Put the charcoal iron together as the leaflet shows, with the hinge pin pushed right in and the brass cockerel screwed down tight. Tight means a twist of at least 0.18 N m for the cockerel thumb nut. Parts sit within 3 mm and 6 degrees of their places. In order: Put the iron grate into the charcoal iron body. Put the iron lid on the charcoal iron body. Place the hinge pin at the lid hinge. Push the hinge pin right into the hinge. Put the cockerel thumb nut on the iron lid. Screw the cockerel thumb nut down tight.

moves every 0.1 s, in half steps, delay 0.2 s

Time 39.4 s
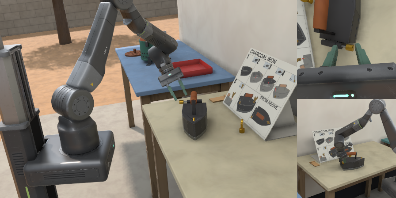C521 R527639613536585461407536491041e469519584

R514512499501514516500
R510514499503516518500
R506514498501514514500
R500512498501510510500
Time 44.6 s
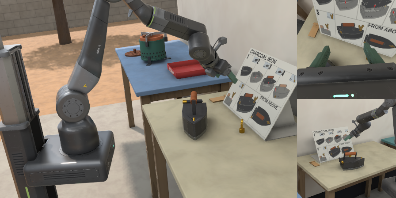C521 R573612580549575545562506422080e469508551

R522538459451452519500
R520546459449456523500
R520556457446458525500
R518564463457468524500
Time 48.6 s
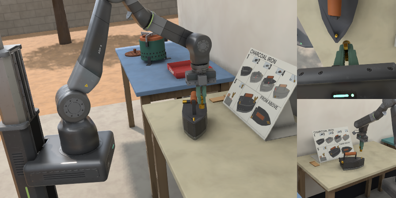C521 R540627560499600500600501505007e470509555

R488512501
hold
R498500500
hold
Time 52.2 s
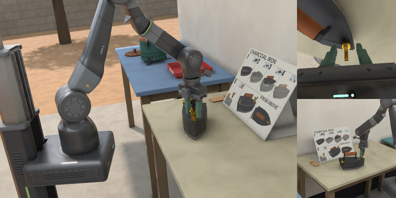C521 R534639562500600500565501424047e472511558

R498498500500386500500
R498498500500386500500
R498498498500386500500
R498498498500386500500
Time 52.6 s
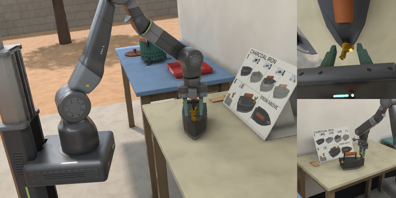C521 R534639562499600500600501498047e473511558

R498500500500386500500
R498500500500386500500
R498498498500386500500
R498498498500386500500
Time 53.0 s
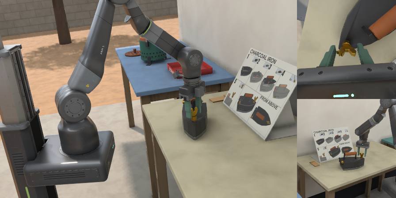C521 R534639562500600500573501568050e472511558

R498498500500386500500
R498500500500386500500
R498498500500386500500
R498498498500386500500
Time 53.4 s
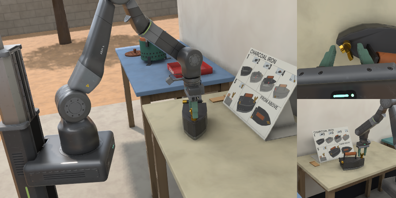C521 R534639562500600500483500599050e472511558

R498498498500386500500
R498500500500386500500
R498500500500386500500
R498498500500386500500
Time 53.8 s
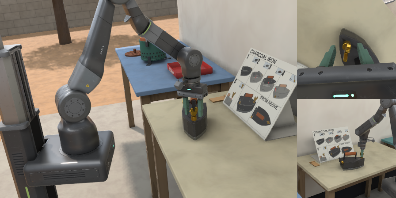C521 R534639562500600500414500550050e472511558

R498498500500386500500
R498498500500386500500
R498498498500384500500
R498498498500384500500
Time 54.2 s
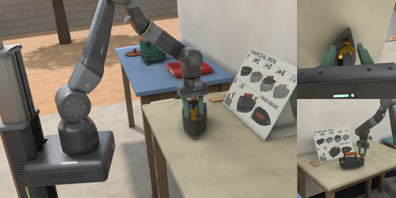C521 R534639562500600500406500466050e472511558

R498500500500386500500
R498500500500386500500
R498498500500394500460
R498498498502436500460
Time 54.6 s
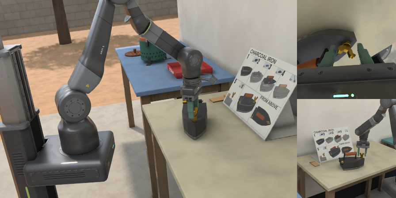C521 R534639562500600500467500406050e472511558

R498498498502478500460
hold
R498498500500502498500
R498498500500504498500
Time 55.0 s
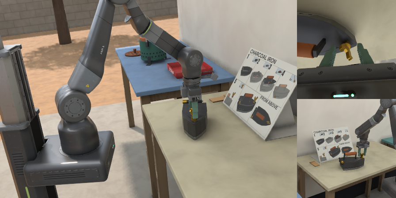C521 R534639562500600501506501400050e473511558

R496498500500508500500
R498500500500522500460
R498500500500540500477
R498500500500564500500
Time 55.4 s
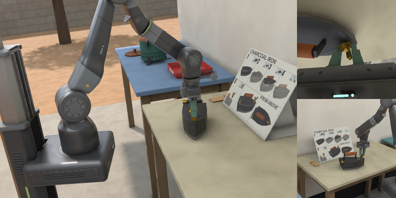C521 R534639562500600501503501400023e472511558

R498500500500586500500
R498500500500600500500
R498500498500608500500
R498500498500612500500
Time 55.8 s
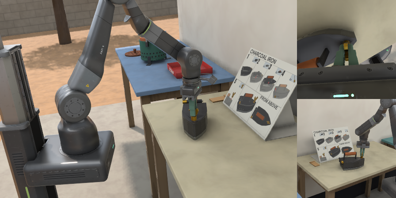C521 R534639562500600500457500410007e472511558

R498500498500612500500
R498500498500612500500
R498500498500614500500
R498500498500614500500
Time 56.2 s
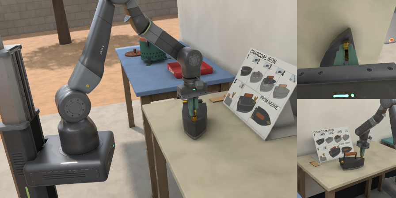C521 R534639562500600500402500482007e472511558

R498500498500612500500
R498500498500612500500
R498500498500612500500
R498500498500612500500
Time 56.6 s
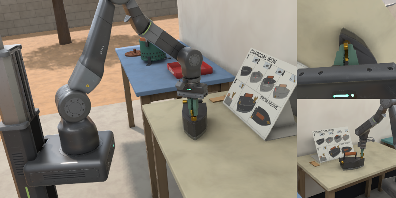C521 R534639562500600500423500563007e472511558

R498500498500614500500
R498500500500614500500
R496500500500612500500
R496500500500612500500
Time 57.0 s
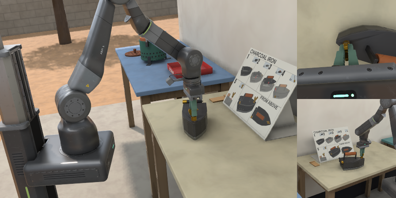C521 R534639562500600500498500600007e472511558

R498500500500614500500
R498500500500614500500
R498500500500612500500
R498500500500612500500
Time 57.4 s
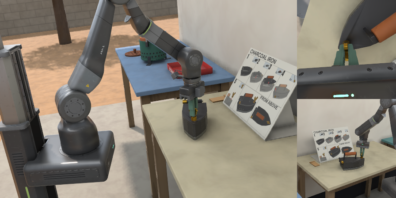C521 R534639562500600500575500566007e473511558

R498500500500612500500
R498500500500612500500
R498500500500614500500
R498500500500614500500
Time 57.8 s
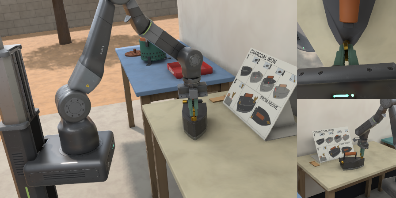C521 R534639562500600500599500486007e473511558

R498500500500604500500
R498500500500564500500
R498500500500522500500
hold
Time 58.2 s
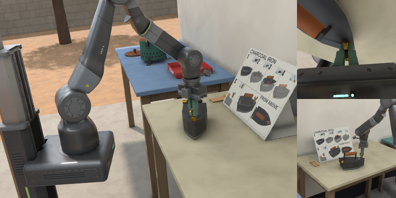C521 R534640562500600500560500420007e472511558

hold
R498500500500500500540
R498500500500500500540
R498500500500496500540
R498500500500486500540
R498498498500448500519
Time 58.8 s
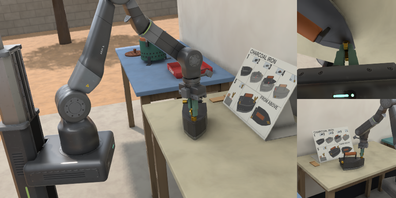C521 R534640562500600500556500417007e472511558

R498498498500406500500
R498498500500388500500
R498498500500386500500
R498498498500386500500
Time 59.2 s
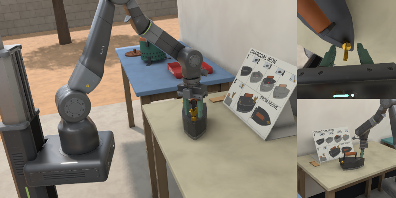C521 R534640562500600500584500446050e473511558

R498498498500386500500
R498498500500386500500
R498498500500386500500
R498500498500384500500
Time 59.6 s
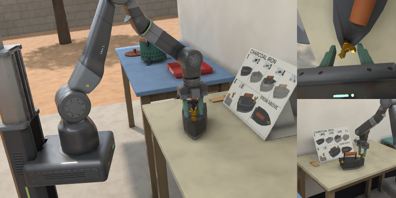C521 R534640562500600500595500530050e473511558

R498500498500384500500
R498498500500386500500
R498498500500386500500
R498500498500386500500
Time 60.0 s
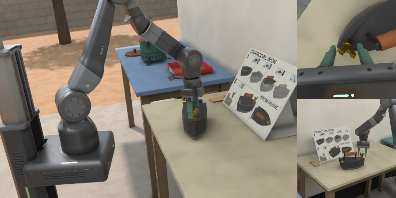C521 R534640562500600500537500593050e472511558

R498500498500386500500
R498498500500386500500
R498498500500386500500
R498498500500384500500
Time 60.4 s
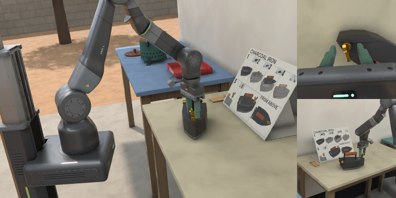C521 R534640562500600500463500593050e472511558

R500498500500384500500
R500498500500386500500
R498500498500386500500
R496500498500386500500
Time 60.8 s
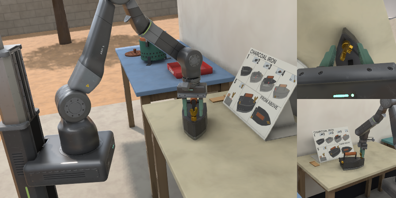C521 R534640562500600500405500530050e472511558

R498498500500386498500
R498498500500386498500
R498498498500386500500
R498498498500386500500
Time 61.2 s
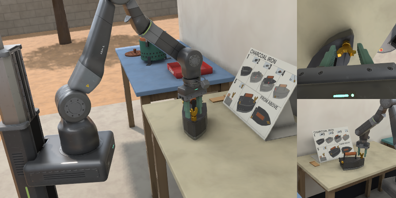C521 R534640562500600500422500437050e472511558

R498498500500394500460
R498500500500434500460
R498500500500478500460
hold
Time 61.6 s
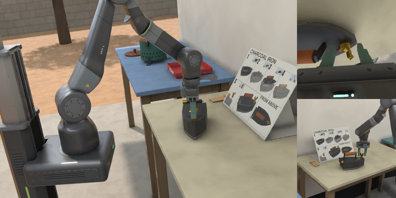C521 R534640562500600500487500401050e472511558

hold
R498498498500502500500
R498498498500508500500
R498498500500522500461
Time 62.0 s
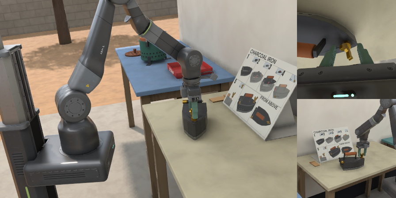C521 R534640562500600500506500400050e473511558

R498498500500540500500
R498498500500564500500
R498498500500586500500
R498498500500600498500
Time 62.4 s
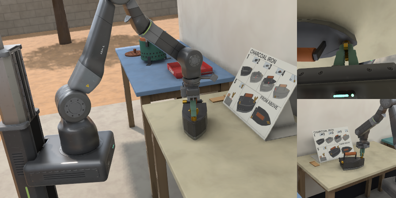C521 R534640562500600500489500401007e473511558

R498498498500608498500
R498498498500612500500
R498498498500612500500
R498498498500612500500
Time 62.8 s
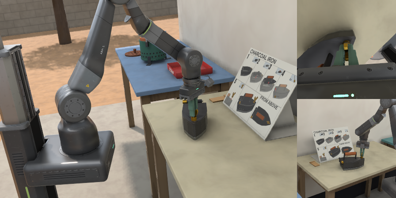C521 R534640562500600500425500434007e472511558

R498498498500614500500
R498498498500614500500
R498498498500612500500
R498498498500612500500
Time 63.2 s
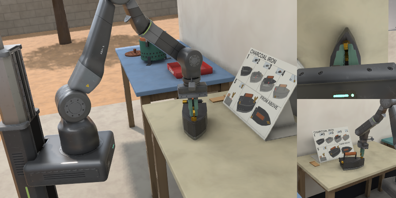C521 R534640562500600500401500514007e472511558

R498498498500612500500
R498498498500612500500
R498498498500614500500
R496498498500614500500
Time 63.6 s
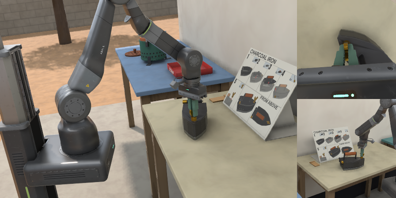C521 R534640562500600500446500584007e473511558

R496498500500612500500
R496498500500612500500
R496498500500614500500
R498498500500614500500
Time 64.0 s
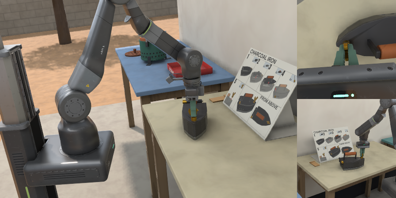C521 R534640562500600500530500596007e473511558

R498498500500612500500
R498498500500612500500
R498498500500612500500
R498498500500612500500
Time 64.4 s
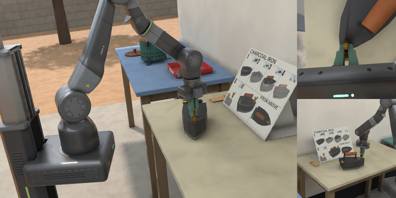C521 R534640562500600500592500539007e473511558

R498498500500614500500
R498498500500614500500
R498498500500604500500
R498498500500564500500
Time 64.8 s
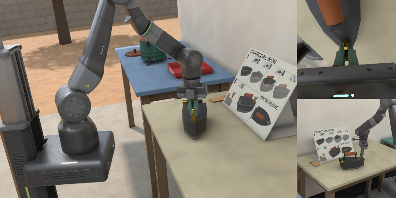C521 R534640562500600500590500456007e473511558

R498498500500522500500
hold
hold
R498498500500500500540
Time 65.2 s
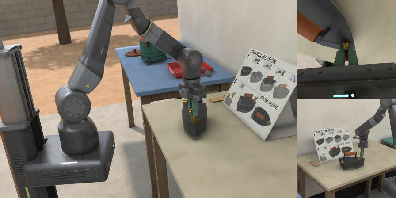C521 R534640562500600500557500418007e473511558

R498498500500500500540
R498498500500496500540
R498498500500486500540
R498498500500448500540
R498498498500406500524
R498500498500388500500
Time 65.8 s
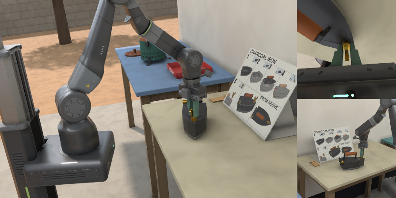C521 R534640562500600500559500419016e473511558

R498500498500386500500
R498498500500386500500
R498498500500386500500
R498498500500386500500
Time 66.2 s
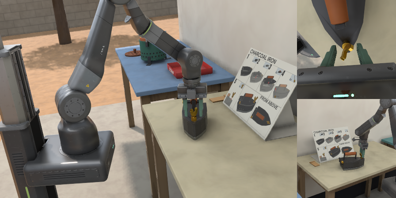C521 R534640562500600500597500476047e473512558

R498500498500386500500
R498498498500386500500
R498498498500384500500
R498498500500384500500
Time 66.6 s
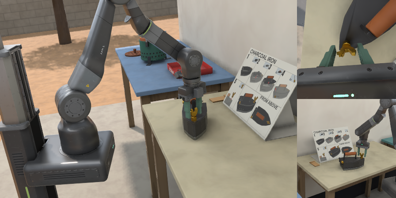C521 R534640562500600500573500568050e473511558

R498500500500386500500
R498500500500386500500
R498498498500386500500
R498498498500386500500
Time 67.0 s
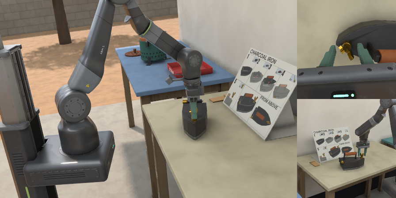C521 R534640562500600500505500600050e473511558

R498498500500386500500
R498498500500386500500
R498498500500386500500
R498500500500386500500
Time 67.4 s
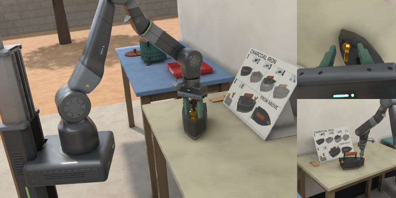C521 R534640562500600500420500559050e473511558

R498500500500384500500
R498498498500384498500
R498498498500386498500
R498498500500386500500
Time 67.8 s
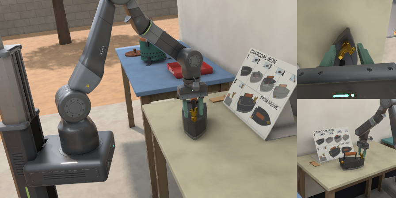C521 R534640562500600500403500476050e473512558

R498498500500386500500
R498498500500386500500
R498498498500394500460
R498500498500434500460
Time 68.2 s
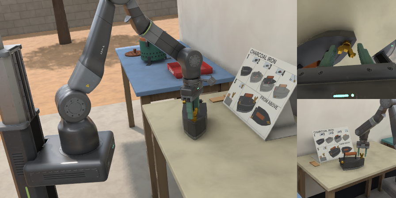C521 R534640562500600500447500415050e473511558

R498500500500478500460
hold
hold
R498498498500504500464
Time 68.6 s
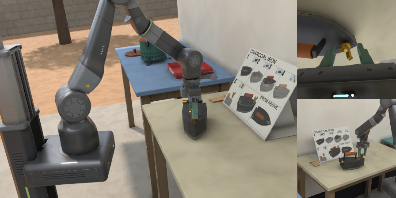C521 R534640562500600500507500400050e473512558

R498498500500508500500
R498498500500522498500
R498498500500540498500
R498498500500564500500
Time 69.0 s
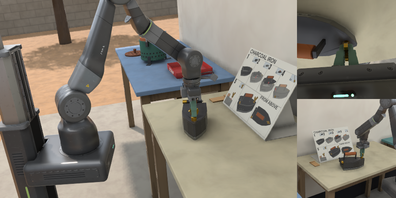C521 R534640562500600500504500400007e473512558

R498498500500586500500
R498498498500600498500
R498498498500608500500
R498498498500612500500
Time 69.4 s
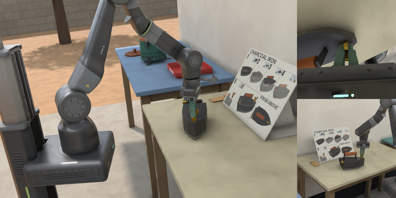C521 R534640562500600500466500406007e473511558

R498498500500612500500
R498498500500612500500
R498498498500612500500
R498498498500612500500
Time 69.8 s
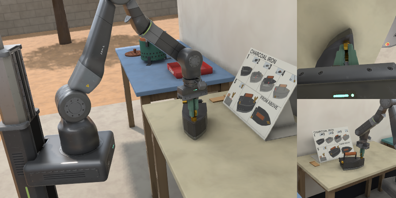C521 R534640562500600500404500471007e473511558

R498498498498612500500
R498498498498612500500
R498498498500612500500
R498498498500612500500
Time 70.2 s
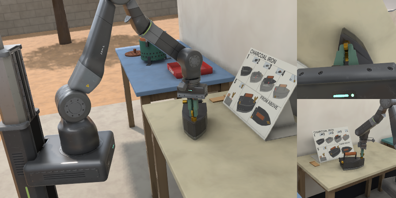C521 R534640562500600500410500544007e473511558

R498498498500612500500
R498498500500612500500
R498498500500614500500
R498498500500614500500
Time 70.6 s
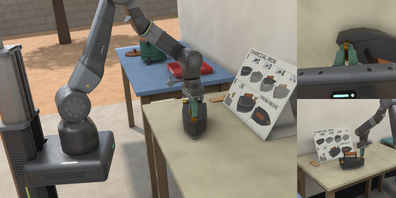C521 R534640562500600500486500599007e473512558

R498498500500612500500
R498498500500612500500
R498498500500604500500
R498498500500564500500
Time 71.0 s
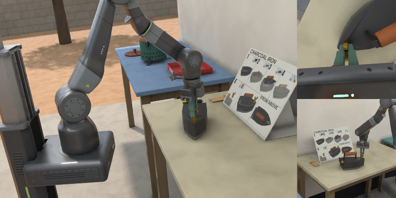C521 R534640562500600500566500575007e473512558

R498498500500522500500
hold
hold
R498498500500516500500
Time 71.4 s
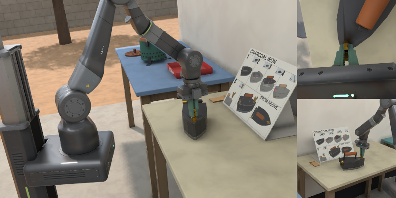C521 R534640562500600500594500534007e473512558

R498498500500532500500
R498498500500532500500
R498498500500528500500
R498498500500526500500
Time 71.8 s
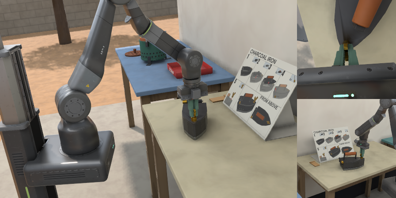C521 R534640562500600500597500526007e473512558

R498498500500526500500
R498498500500526500500
R498498500500526500500
R498498500500526500500
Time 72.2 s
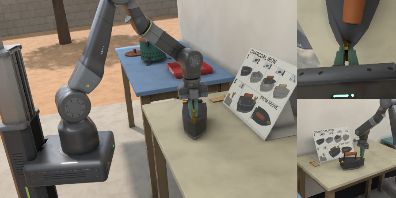C521 R534640562500600500600500502007e473512558

R498498500500526500500
R498498500500496500500
hold
hold
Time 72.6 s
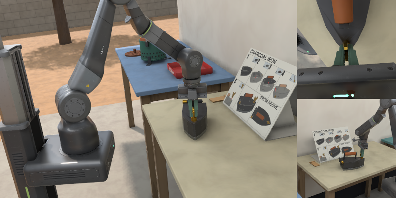C521 R534640562500600500599500484007e473512558

hold
hold
R498498500500504500500
R498498500500510500500
hold
